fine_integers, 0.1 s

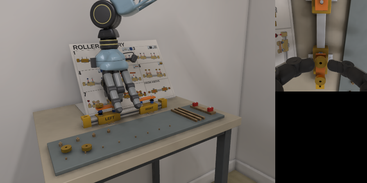R 823 -372 71, 0 1 -100, -61 79 1, 23, tips 0 -24 158, 30 123 159, 0 22 160, -30 121 160. Camera 618 261 272, 18 -95 -26, -98 -17 -5
82290,-37159,7061,10172,-29709,-154,2276,0,-2432,15828,3034,12257,15897,0,2174,15993,-3034,12128,16009

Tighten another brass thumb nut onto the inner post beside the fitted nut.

82326,-37114,7004,15543,-27265,-141,2279,0,-2435,15836,3034,12423,15730,0,2108,15982,-3034,12614,15621
